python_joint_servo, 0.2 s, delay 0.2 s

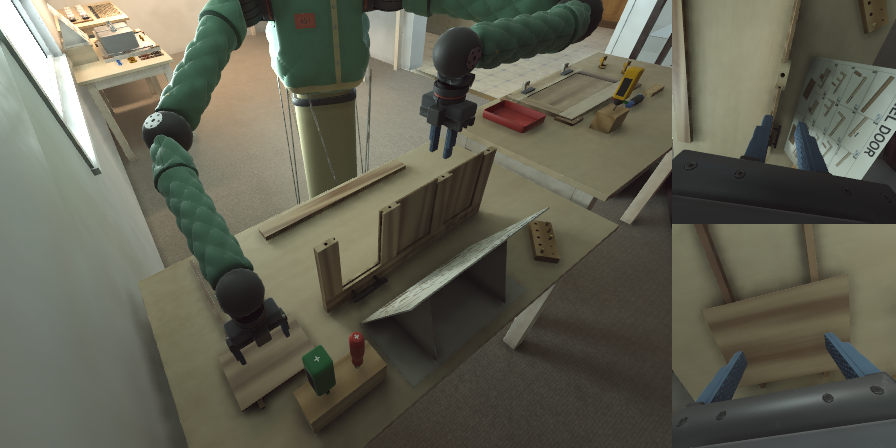R joints 66 24 -77 54 70 -79 0, 987 -215 65, 0 0 -100, -49 87 0, 100. L joints 80 53 -79 114 85 -95 2, 705 239 352, 0 0 -100, 86 52 0, 30. Torso joints 829. Base. Camera 1365 -35 782, -72 2 -69, 9 99 -7
right.servo_j([1.154, 0.412, -1.347, 0.939, 1.229, -1.384, 0.000])
right.gripper.move(0.100)
left.servo_j([1.391, 0.924, -1.381, 1.994, 1.482, -1.655, 0.026])
left.gripper.move(0.030)
torso.move(0.829)
base.move(0.000, 0.000, 0.000)

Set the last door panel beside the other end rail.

right.servo_j([1.132, 0.372, -1.343, 0.852, 1.219, -1.346, -0.042])
